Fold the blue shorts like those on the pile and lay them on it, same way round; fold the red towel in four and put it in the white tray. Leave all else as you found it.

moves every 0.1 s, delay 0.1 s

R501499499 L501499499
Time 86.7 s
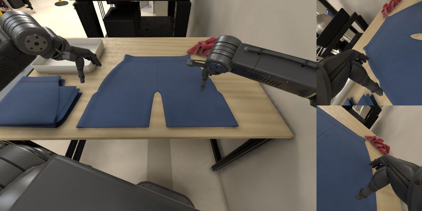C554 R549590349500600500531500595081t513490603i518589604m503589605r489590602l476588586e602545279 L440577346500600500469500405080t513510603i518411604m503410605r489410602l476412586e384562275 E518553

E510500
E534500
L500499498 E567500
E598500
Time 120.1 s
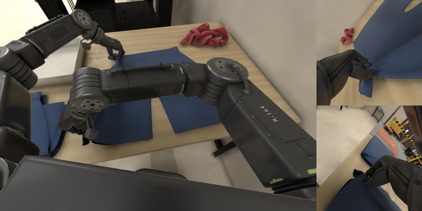C559 R446594285500600500401500489000t510529605i518539604m502540606r489538602l477540592e541557303 L454604381499600502403500475000t513469605i518456606m501457605r489461602l476427592e410554306 E508558

R507481500e507475503 L505482500502499501500
R506485500e506481502 L504485500502499501500
R505488499e505485501 L504489499e500497500
Re504491501 L503493499
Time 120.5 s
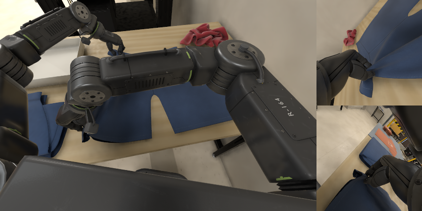C559 R448588285500600501401500489000t510529605i518539604m502540606r489538602l477540592e544548304 L455598381498600504403500474000t513469605i518456606m501457605r489461602l476427592e409552306 E508558

R502496499
L501498499
hold
hold
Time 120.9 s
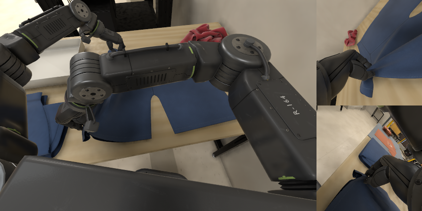C559 R449587285500600500401500489000t510529605i518539604m502540606r489538602l477540592e544546305 L456597381498600505404500474000t513469605i518456606m501457605r489461602l476427592e409551306 E508558

hold
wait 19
R507491500500500501500e506489500 L503494499501499500500
R513481501500500502500e516477501 L506488500501499501500
R522470503e524462499 L511482501
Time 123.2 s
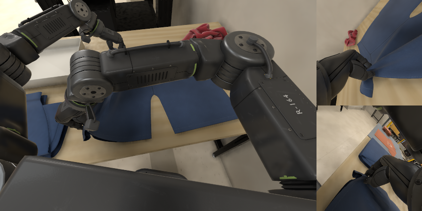C559 R450584286500600500401500489000t510529605i518539604m502540606r489538602l477540592e545544305 L456596381498600505404500473000t513469605i518456606m501457605r489461602l476427592e409550306 E508558

R529462505500499502500e533457497 L515478502502499502500
R535462505499499503500e540463495 L518479502502499502500
R538462506499499503500e543474494 L519479502502498502500
R542465507499499503500 L520480503502498502500
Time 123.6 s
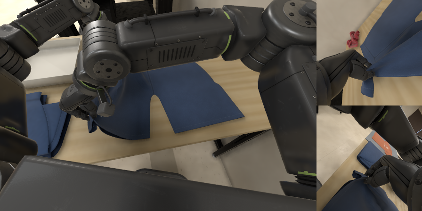C559 R459573288497600500401497488000t510529605i518539604m502540606r489538602l477540592e555531304 L461589383496600507404498472000t513469605i518456606m501457605r489462602l476427592e411548307 E508558

R545468508 L522482503
R548472509499499502500 L523484504501499502500
R549476509499499502500 L525486504502499502500
R551481509499499502500 L525488504502499502500
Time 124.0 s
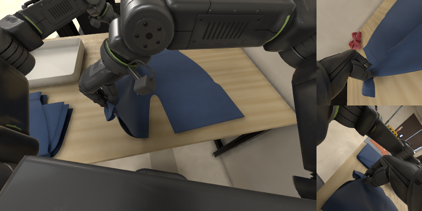C559 R474562291493600499401493487000t510529605i518539604m502540606r489538602l477540592e572528302 L468583384494599508405497470000t513469605i518456606m501457605r489462602l476427592e415544309 E508558

R552484509499499502500e550510484 L526491503502499502500
R553487510500499502500 L526492504502498502500
R554490510500499502500 L526493504502498502500
R555493510499499502500 L527495504502498502500
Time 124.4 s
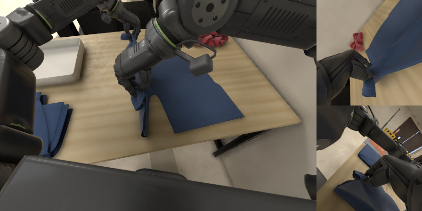C559 R492556295490599499401490486000t510529605i518539604m502540606r489538602l477540592e589531297 L476580386491599510405495469000t513468605i518456606m501457605r489462602l476427592e420542312 E508558

R555496510499498502500 L527497504502499502500
R555501510499499502500 L526500504502499502500
R555505510499499502500e539520469 L526502504502499502500
R554509510499499502500e535519468 L526503504502499502500
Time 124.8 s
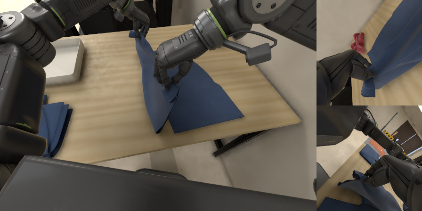C559 R510555299486599498402486485000t510529605i518539604m502540606r489538602l477540592e604538288 L485580388489599512406493467000t513468605i518456606m501457605r489462602l476427592e427541315 E508558

R553511509499499502500e532519467 L526504504502499502500
R552514509499499502500e528517467 L525506504502499502500
R551516509500499502500 L525508504502498502500
R550520509500499502500 L523510504e526500505
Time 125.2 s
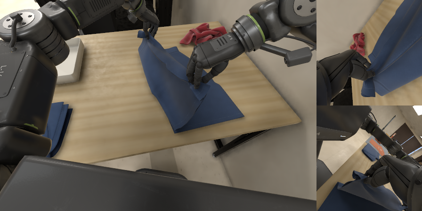C559 R528559303483599497403483484000t510529605i518539604m502540606r489538602l477540592e616544276 L494582390486598513406491466000t513468605i518456606m501457605r489462602l476427592e435541317 E508558

R548525509500499501500 L523513503502499502500
R545529508499499501500 L521514503502499502500
R543531508499499502500 L520516503502499502500
R540534507499499502500 L519518504502498502500
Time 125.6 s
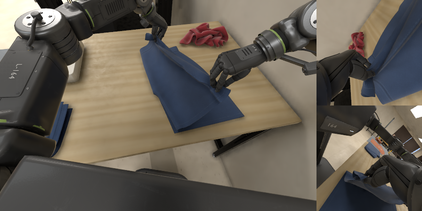C559 R545568306480598497403480483000t510529605i518539604m502540606r489539602l477540592e624550265 L502586392483598514407490464000t513468605i518456606m501457605r489462602l476427592e443541319 E508558

R538537507500499502500 L518520503502498502500
R534541506500499502500 L516521503
R530543505500499502500e504510486 L514522502503499502500
R525542504499499502500e502508491 L511523502
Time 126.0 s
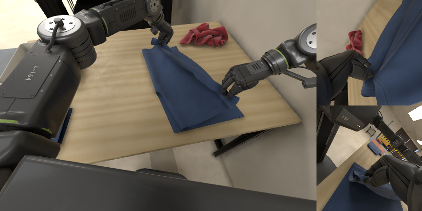C559 R559583310476597496405476482000t510529605i518539604m502541606r489539602l477540592e628556255 L509594394481597516408488462000t513468605i518455606m501457605r489462602l476427592e452546319 E508558

R520540503 L508521501502499502500
R514534502500500501500 L505518501
R508526501 L503513500502499501500
R504515500500500500500 L500507500
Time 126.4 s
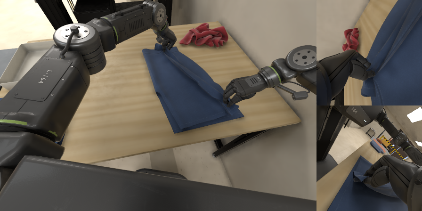C559 R564595311474596495405474481000t510529605i518539604m502541607r489539603l477540592e628558253 L512601394479596517409487461000t513468605i518455606m501457605r489462602l476427592e456548319 E508558

hold
Rm503487492
L498500499
hold
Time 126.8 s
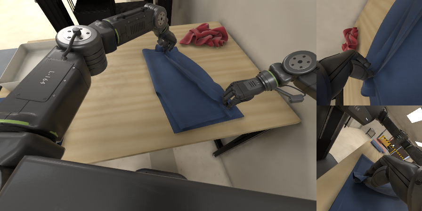C559 R565598311474596495406473481000t510529605i518539604m502542607r489540603l477540592e628559253 L512602394478596518409487460000t514468605i518455606m501457605r489462602l476427592e457549319 E508558

Rm502486492
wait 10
R493492498 L497495499
R487484497500500498500 L495492498
R479474495500500497500 L493488497
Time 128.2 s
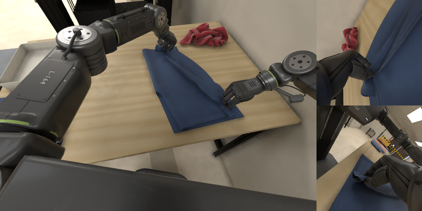C559 R565597311474596495405474481000t509530605i518539604m503542607r489540603l477540592e628559253 L512602394478596518409487460000t513468605i518455606m501457605r489462602l476427592e457549319 E508558

R473467494500500497500 L491486497
R468463493500500497500 L490484496
R466462493500500497500 L490484496
R466464493501500496500 L489484496
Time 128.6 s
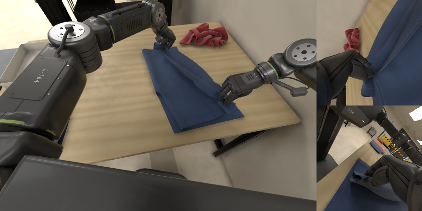C559 R557588310477597495405477481000t509530605i518539604m503542607r489539602l477540592e627557256 L510598394478596518409487460000t513468605i518455606m501457605r489462602l476427592e453547319 E508558

R465465493501500496500 L489485495
R464467492e489487525 L488485495
R463468492500500497500 L487485495
R460469491500500497500 L485485495
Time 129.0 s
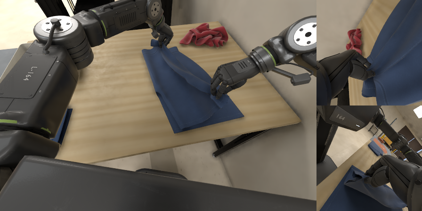C559 R544574307482598496404482481000t509530605i518539604m503542607r489539602l477540592e623552266 L506592393478596518409487460000t513468605i518455606m501457605r489462602l476427592e447544319 E508558

R456468491501500497500 L483485495e485490499
R452468490501500497500 L480484494
R449468489501500497500 L478485493
R450470489501500497500 L478486493
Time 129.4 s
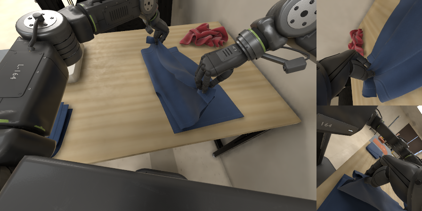C559 R531565304486599497403486480000t509530605i518539604m503542607r489539602l477540592e618548274 L501589391478596518409487460000t513468605i518455606m501457605r489462602l476427592e442542318 E508558

R454473490501500497500 L479486494
R463479492 L483489495
R474487494500501498500 L488492496
R491505497500501500500 L496499497
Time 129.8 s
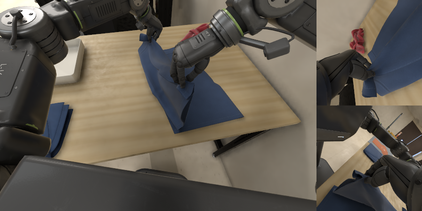C559 R515556301491600498402490480000t509530605i518539604m503542607r489539602l477540592e606539287 L494584389478596518409487460000t513468605i518455606m501457605r489462602l476427592e434539317 E508558

R507522500500500503500e510514492 L502504499
R520533502499500505500 L507509500
R527535504499500506500 L510510501
R531535504499500506500 L512511501
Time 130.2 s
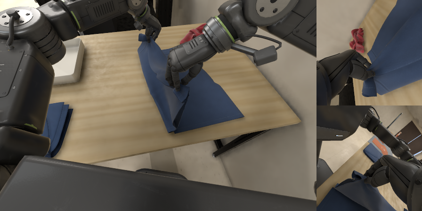C559 R516561301488599497403488481000t509530605i518539604m503542607r489538602l477540592e609543285 L494585389478596518409487460000t513468605i518455606m501457605r489462602l476427592e435540317 E508558

R533533505499500506500 L513511501500500500500
R535532506499500506500 L514511502
R537531507499500506500 L515512502
R537531507499500506500 L515513503e520506503
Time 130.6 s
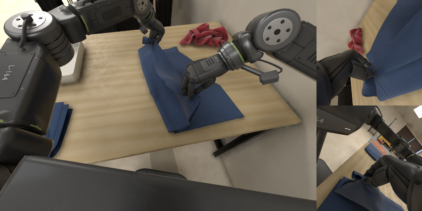C559 R526573304481598496404480481000t509530605i518539604m503542607r489538602l477540592e617553275 L498589390478596518409487460000t513468605i518455606m501457605r489462602l476427592e439542318 E508558

R536531506499500506500 L515513503e521505503
R535531506499500506500 L514513502
R535531506499500505500 L513513502
R535531507499500505500 L513514502
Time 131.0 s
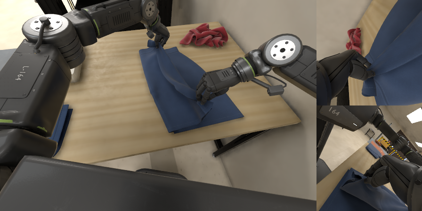C559 R539584306473596494406472481000t509530605i518539604m503542607r489538602l477540592e623559264 L504594392478596517409487460000t513468605i518455606m501457605r489462602l476427592e445544319 E508558

R534531507499500504500 L512514502
R532529506499500504500 L512514502
R529526505499500504500 L510513501
R523521504e502503494 L508511501
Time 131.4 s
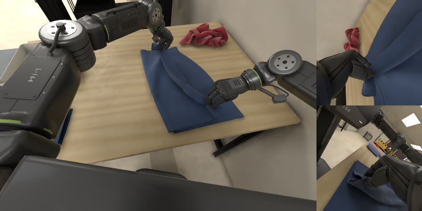C559 R552596309466594493408465482000t509530605i518539604m503542607r489538602l477540592e626563256 L509600393478596517409487460000t513468605i518455606m501457605r489462602l476427592e452548319 E508558

R517516503500500502500 L505507500
R510509501 L503504500
hold
hold
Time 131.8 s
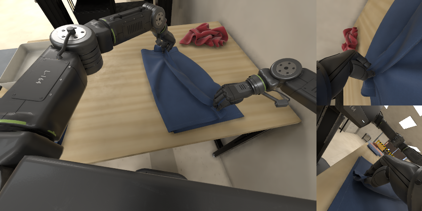C559 R557601310463593493409463482000t509530605i518539604m503542607r489538602l477540592e626563255 L511602394478596518409487460000t513468605i518455606m501457605r489462602l476427592e454549319 E508558

hold
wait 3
R497499500 L497499499
hold
hold
